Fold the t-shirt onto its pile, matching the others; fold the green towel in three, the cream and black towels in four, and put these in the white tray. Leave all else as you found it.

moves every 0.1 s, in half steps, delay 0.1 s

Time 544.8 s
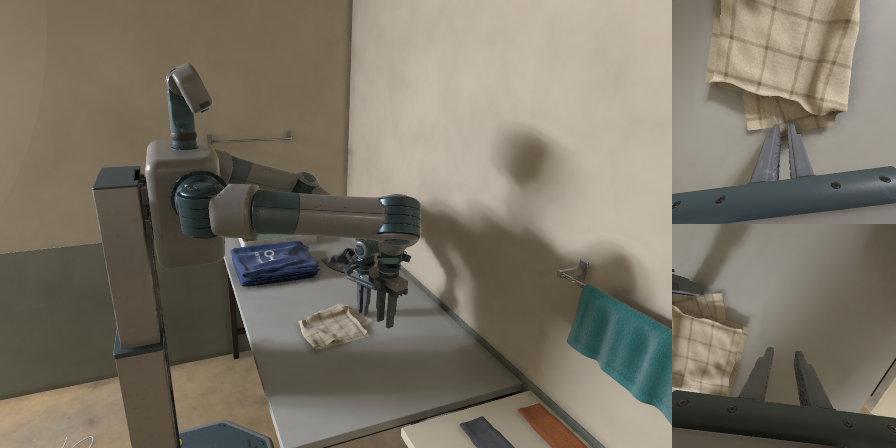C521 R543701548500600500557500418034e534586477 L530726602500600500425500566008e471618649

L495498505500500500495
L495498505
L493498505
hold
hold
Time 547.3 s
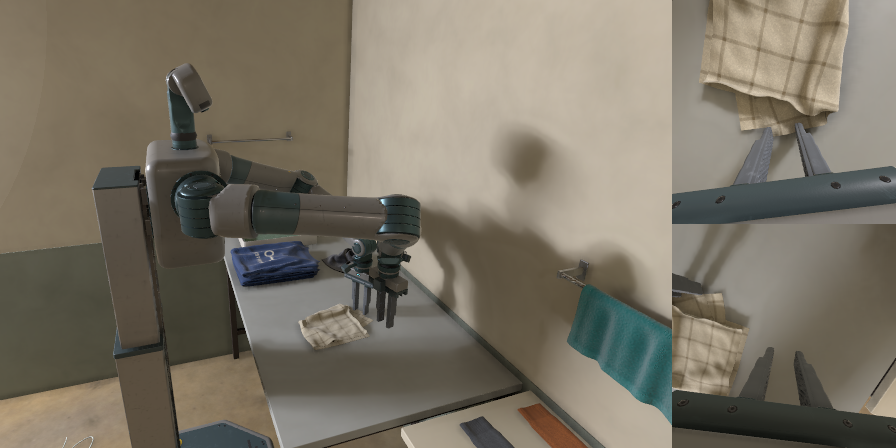C521 R543701548500600500557500418034e534586477 L528725604499600500425500566036e470618651

L498504500
L498504500
L498506498
L498506498
L498506498
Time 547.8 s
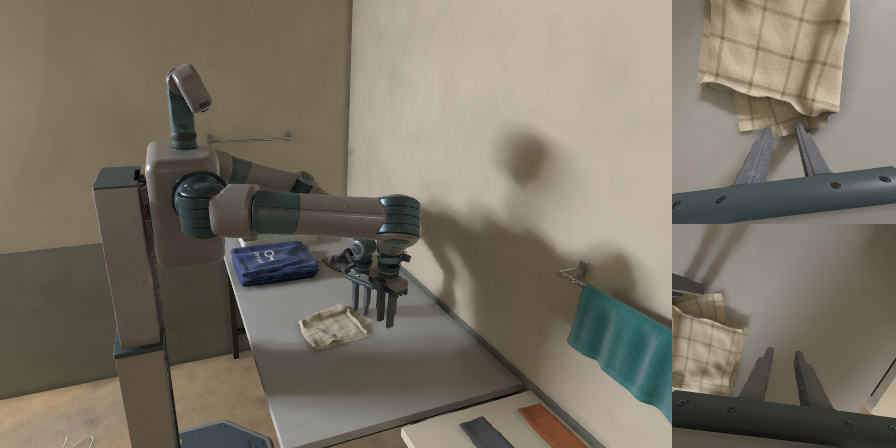C521 R543701548500600500557500418034e534586477 L528726604499600500425500566036e470618651

L498506498500500500490
L498504498500500500490
hold
L496502501500500500504
L496502501502500500496
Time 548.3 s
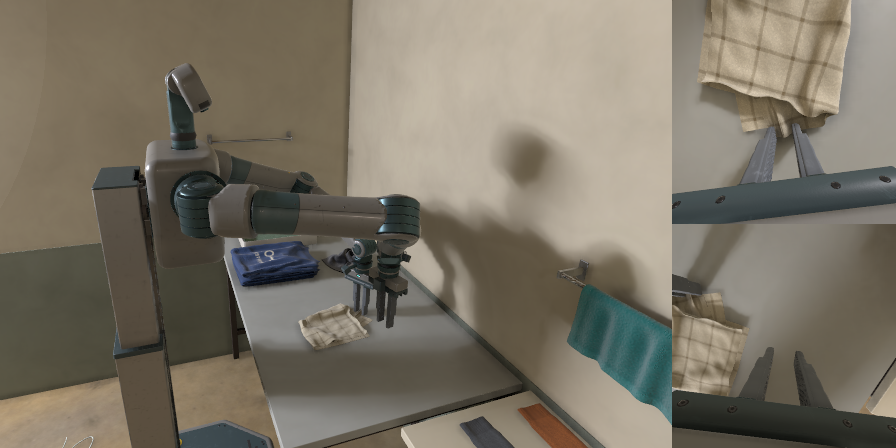C521 R543701548500600500557500418034e534586477 L528726604499600500425500566027e470619651

L496502501502500500490
hold
L496502501500500500504
L496504501500500500496
L496502501500500500490
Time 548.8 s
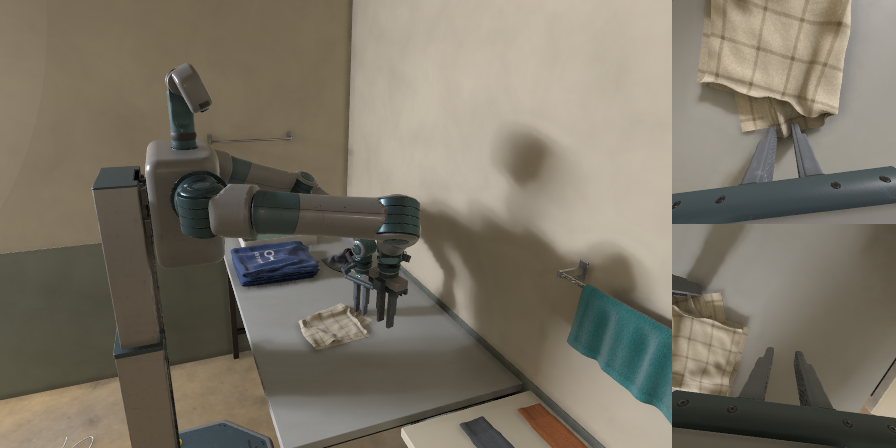C521 R543701548500600500557500418034e534586477 L528726604499600500425499566024e470619651

hold
L496504499500500500503
L496504499500500500496
hold
L496502501
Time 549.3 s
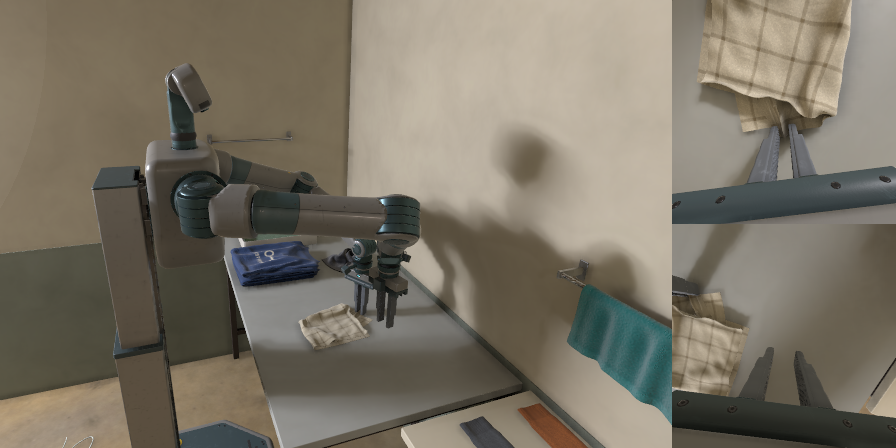C521 R543701548500600500557500418034e534586477 L528726604499600500425499566011e470619651

hold
L496502501500500500495
hold
L496504499
hold
hold
L496502501
hold
L496504501
hold
hold
L496502499
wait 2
L496504501
hold
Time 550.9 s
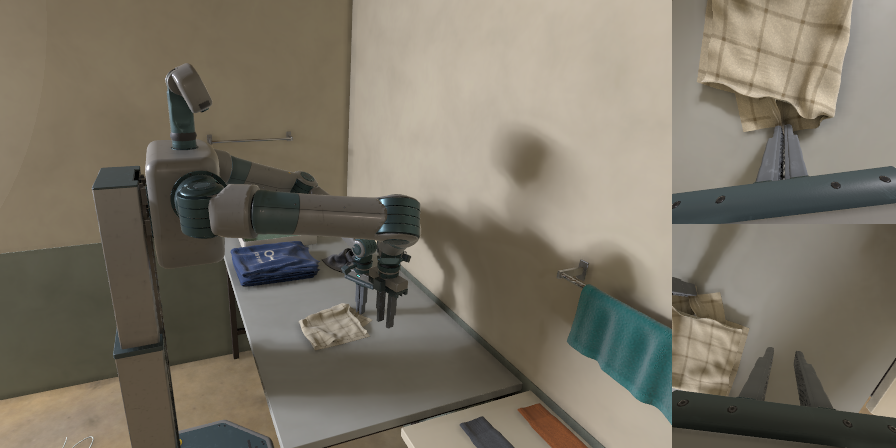C521 R543701548500600500557500418034e534586477 L528726604499600500425499566004e470619651

hold
L496502501
hold
hold
L496504499
hold
hold
L496502501
hold
L496504501
hold
hold
L496502499
hold
hold
L496504501
L496504501500500500495
hold
L496502501
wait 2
L496504501
hold
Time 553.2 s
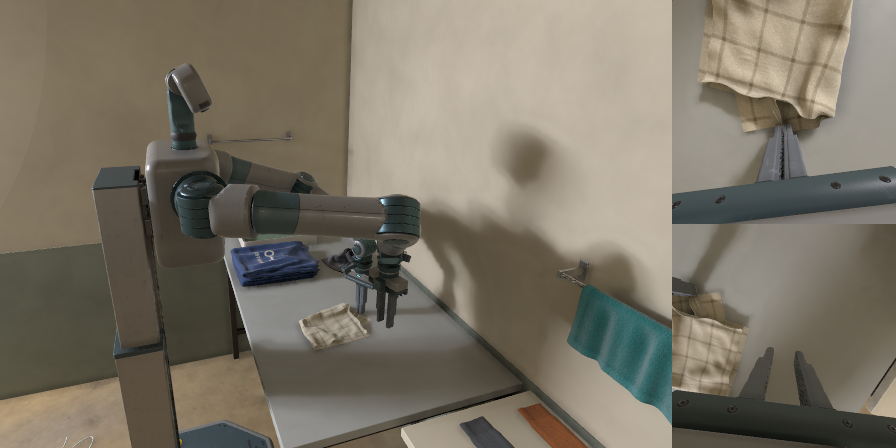C521 R543701547500600500557500418034e534586477 L528726604499600500425500566003e470619651

hold
L498492500
L496484499
L496474499
L498464498
L498462500
L498464500
